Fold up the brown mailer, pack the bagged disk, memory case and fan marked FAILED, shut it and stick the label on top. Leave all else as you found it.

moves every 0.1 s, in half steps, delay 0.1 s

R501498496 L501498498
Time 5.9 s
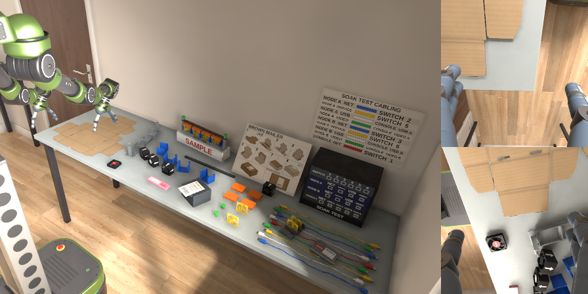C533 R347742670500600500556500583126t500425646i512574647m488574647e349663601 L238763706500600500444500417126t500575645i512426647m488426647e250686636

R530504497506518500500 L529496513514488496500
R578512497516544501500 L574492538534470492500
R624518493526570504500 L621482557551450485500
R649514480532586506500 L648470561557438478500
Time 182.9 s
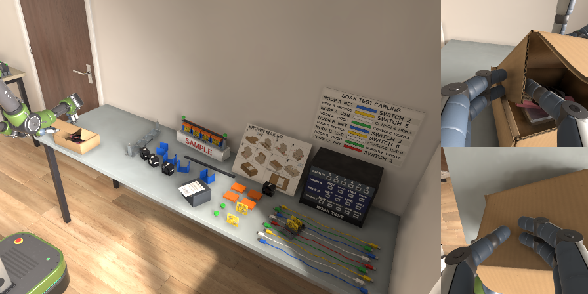C533 R290747690484592536579533448010t500486646i512513646m488513647e290691578 L267762691573511567568491427019t500518645i512482647m488482646e190696611

L437490440
L419488424
L426478422495498503500t500508500i500492500m500492500
Rm500503500 L451462428484496512500t500517500i500484500m500484500
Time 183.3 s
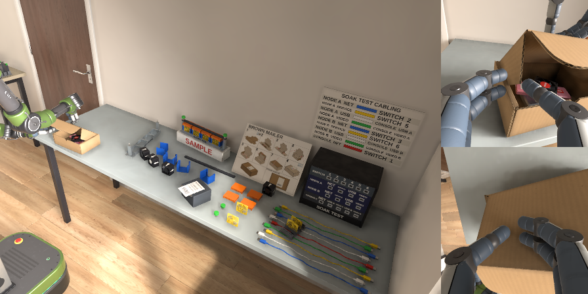C533 R290747690484592536579534448010t500486646i512513646m488513647e290691578 L256761681573512567568491427022t500520645i512481647m488481646e183697596

L477446438474494521500t500524500i500476500m500477500
L495438448466492527500t500527500i500473500m500473500
L502436454461490530500t500526500i500474500m500474500
L505438458459488529500
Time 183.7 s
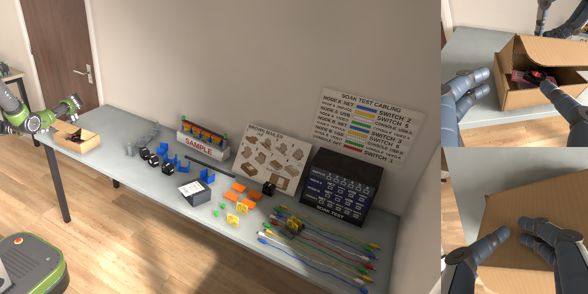C533 R290747690484592536579534448010t500486646i512513646m488513646e290691578 L253755674569528566571489430072t500546646i512456647m488456647e178696581

Rm500503501 L508444463459488531500i500490499
L513456464459488529500
L523468480459488531500
L535482503459488531500
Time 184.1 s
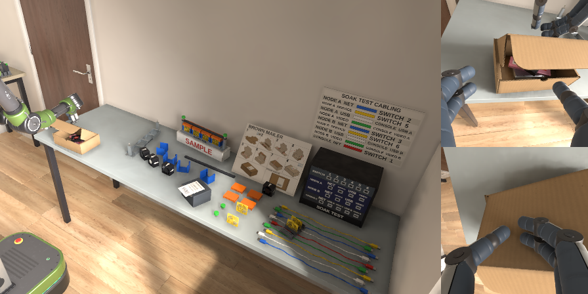C533 R290747690484592536579534448010t500486646i512513646m488514646e290691578 L255747668559553561577487437099t500559646i512443647m488443646e171694572

L545488529458488533500
L554494548457488530500
L551496550462490528500
Rm500502502 L535498534
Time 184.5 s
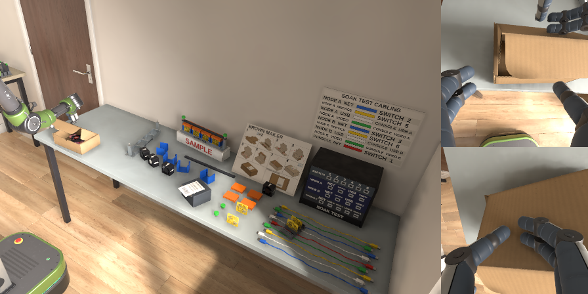C533 R290747690484592536579534448010t500486646i512513646m488514646e290691578 L261746671545574550582488445099t500559646i512442647m488443646e173696580

L516498516486496510500
hold
Rm500501501
hold
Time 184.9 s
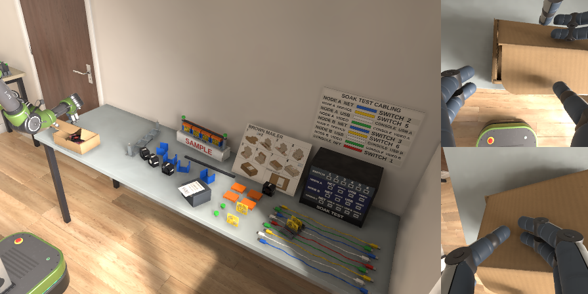C533 R290747690484592536579534448010t500486646i512513646m488514647e290691578 L264746675538581544585488448099t500559646i512442647m488443646e178697589

Rm500501500
hold
L501500498
Rm500501500 L501502498
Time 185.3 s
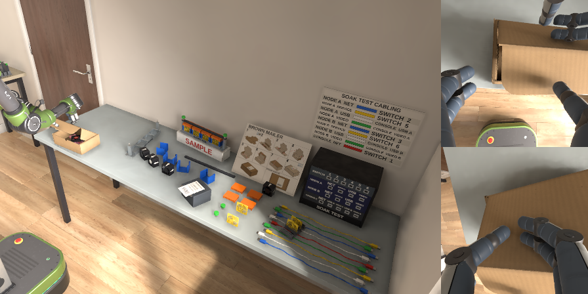C533 R290747689484592536579534448010t500486646i512513646m488514647e290691578 L264746675538581544585488448099t500559646i512442647m488443646e178697589

L501502498
hold
Rm500500499
hold
hold
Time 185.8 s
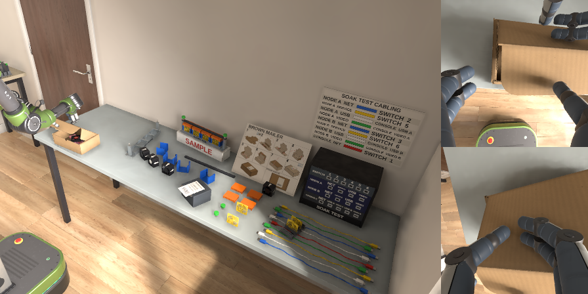C533 R290747690484592536579534448010t500486646i512513646m488514647e290691578 L265747675539581544585488448099t500559646i512442647m488443646e178697589

L503510503
L505522510502500501500
L508534515507500498500
L509540519512500495500
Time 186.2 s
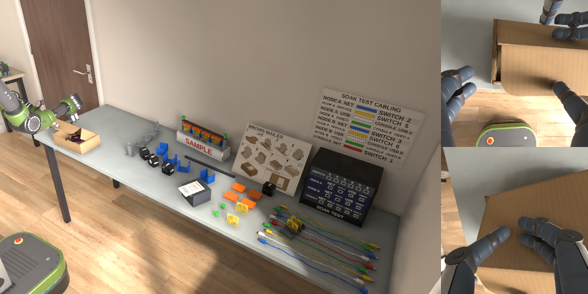C533 R290747689484592536579534448010t500486646i512513646m488514646e290691578 L265748675539581544585488448099t500559646i512442647m488443646e179697589

Rm500500501 L512540523517500493500
L512536527519500491500t500499500
L514530529519500491500
L514524529517500493500
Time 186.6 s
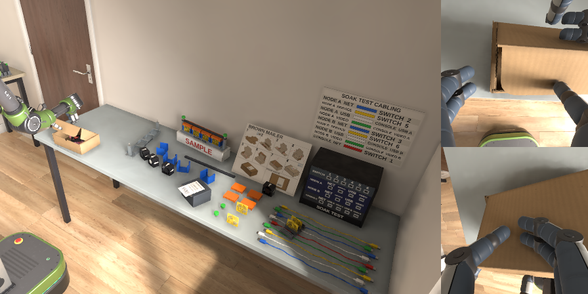C533 R290747689484592536579534448010t500486646i512513646m488513647e290691578 L267754679541576550584489447100t500559645i512442647m488443646e180697591

L513518525513498493500
L510512520510498495500t500498500
L508506515507498498500
hold
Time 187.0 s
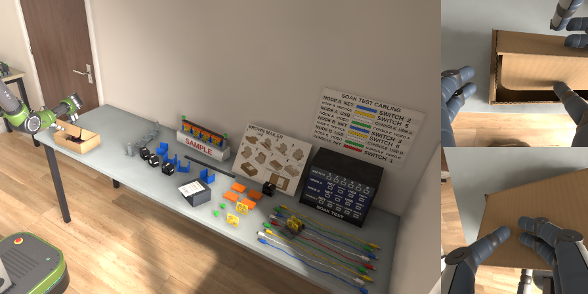C533 R290747690484592536579534448010t500486646i512513646m488513647e290691578 L269757683545570555583490446100t500560645i512442647m488443646e181697593

Lt500498501
Lt500497501
L500500500
hold
